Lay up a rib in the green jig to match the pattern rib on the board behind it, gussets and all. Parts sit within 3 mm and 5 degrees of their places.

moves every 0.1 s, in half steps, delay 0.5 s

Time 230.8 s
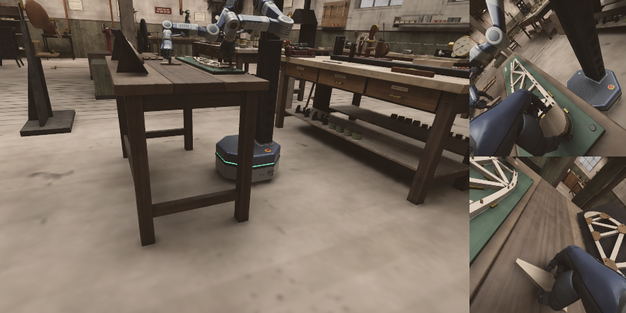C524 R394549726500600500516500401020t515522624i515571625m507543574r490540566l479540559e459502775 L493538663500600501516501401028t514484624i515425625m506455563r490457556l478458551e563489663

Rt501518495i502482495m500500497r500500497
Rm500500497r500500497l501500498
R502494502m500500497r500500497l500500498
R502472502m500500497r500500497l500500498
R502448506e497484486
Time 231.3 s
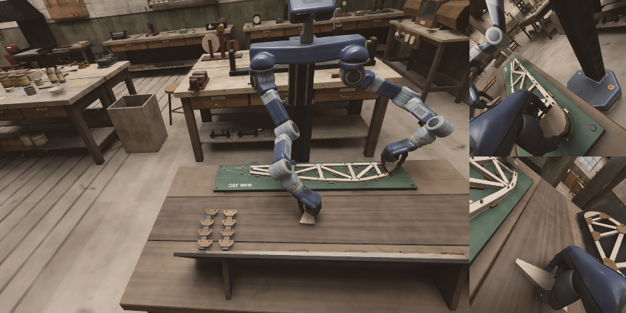C536 R555695419500600500594500465017t515523624i516569625m507543572r490540564l479540558e545648499 L659685473500600500594501465028t514484624i515425625m506455563r490457556l478458551e694636535

R487430514500492500500t502517496m500500497r500501497l500501498e510480488
R473428530502482499500
R448450556502466499500
R429478575500456500500m500501498r500501499l500501498 Lt502482497
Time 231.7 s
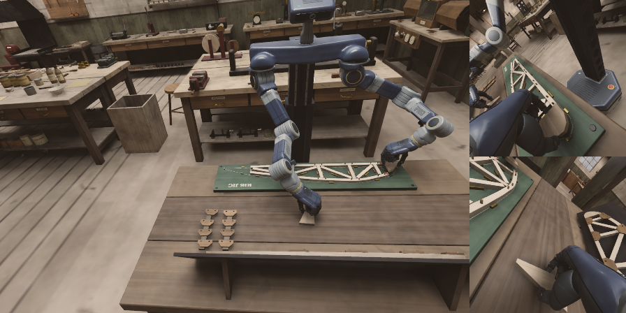C536 R555695419500600500594500465017t515524624i515569625m507543569r490540561l479540555e545648499 L659685473500600500594501465028t514484624i515425625m506455563r490457556l478458551e694636535

R441494560500464500500
R465498536502478499500
R477500525503484501500m500501499r499501499
R476496519501488502500e469512500
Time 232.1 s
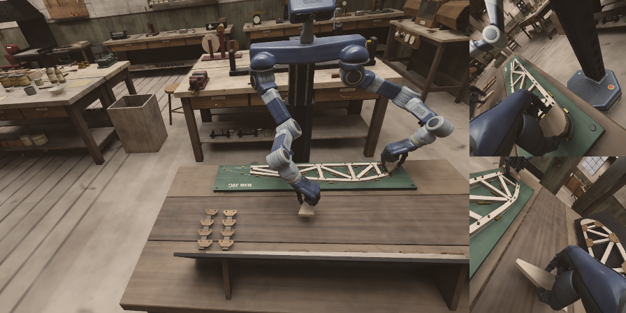C536 R553681422500600500596500471017t515524624i515568625m507543565r490541558l479541553e547645498 L659685473500600500594501465028t514484624i515425625m506455563r490457556l478458551e694636535

R476496519500488500500e431532511
R475498522500486500500e403538517
R478502527502486499500e400530520
R483502527501488497500e421516516
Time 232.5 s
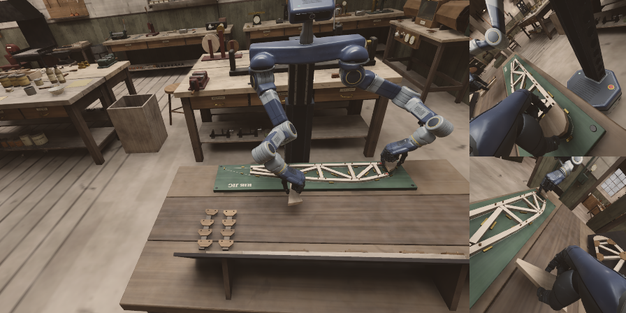C536 R542678433500600499600500494017t515524624i515568625m507544563r490542557l478541551e542648498 L659685474500600500594500465028t514484624i515426625m506455563r490457556l478458551e694636535

R480500526501486497500e431508515
R470498534500480500500e418502516
R460498541500476500500e405496520
R458500544501474497500e406488522
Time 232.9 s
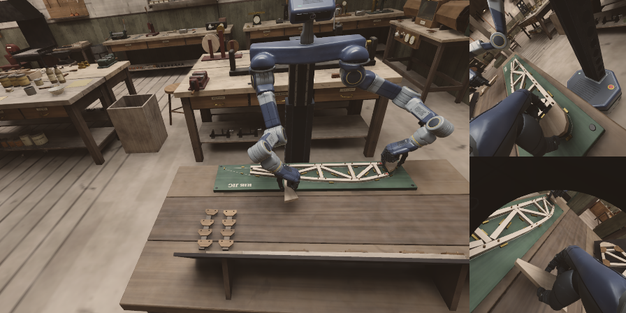C536 R538678437499600499600501504018t515524624i515568625m507545562r490542556l478542551e529654500 L660685473499600500594501465028t514484624i515426625m506455563r490457556l478458551e694636535

R456498545501474497500e410482522
R447496554500466500500e401470527
R437496564500458500500e392456531
R428496574500454500500e390444539
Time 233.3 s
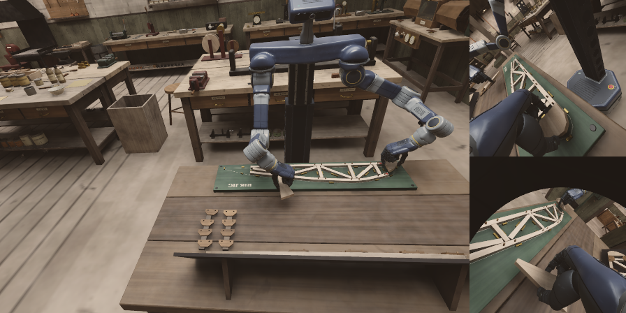C536 R532678444499600499598501517018t515524624i515568625m507545562r490542556l478542551e512656504 L659685473500600500594501465028t514484624i515426625m506455563r490457556l478458551e694636535

R420496584502450499500e392432545
R414496590502446499500e401422549
R412496591502444499500e414416551
R415496589502444499500e429416550
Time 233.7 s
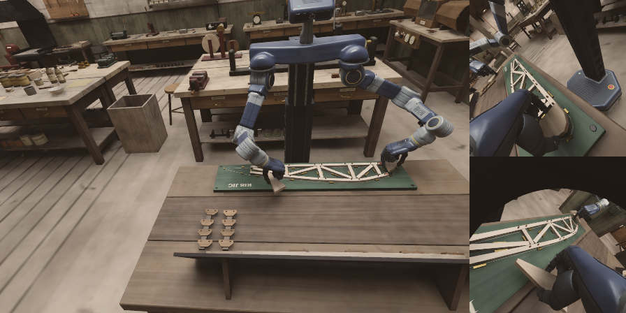C536 R523678454500600499592501538018t515524624i515568625m507545562r490542556l478542551e491653510 L659685473500600500594501465028t514484624i515426625m506455563r490457556l478458551e694636535

R418494585500444500500e441416551
R430494573500452500500e457424543
R448496552500466500500e471436531
R466496534500476500500e484456517
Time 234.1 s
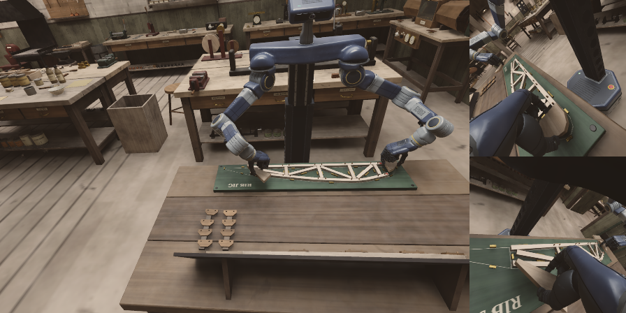C536 R506677471500600500572500569018t515524624i515568625m507545562r490542556l478542551e468639521 L659685473500600500594501465028t514484624i515426625m506455563r490457556l478458551e694636535

R476496524501484502500e491470509
R485498515501490502500e494478505
hold
R499498503
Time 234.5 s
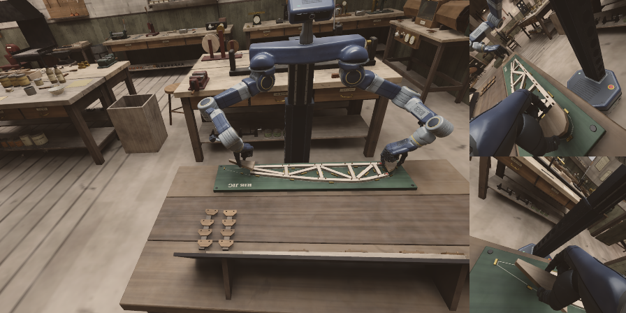C536 R489677490500600500540500591018t515524624i515568625m507545562r490542556l478542551e454622533 L659685474500600500594501465028t514484624i515426625m506455563r490457556l478458551e694636535

hold
hold
hold
hold
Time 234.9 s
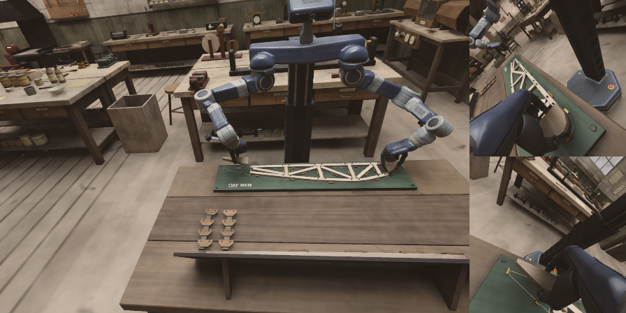C536 R484677495500600500529500596018t515524624i515568625m507545562r490542556l478542551e452615537 L659685473500600500594500465028t514484624i515426625m506455563r490457556l478458551e694636535

R500500500 L503500501
hold
R501500502
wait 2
R504516500e501492493 L503510501
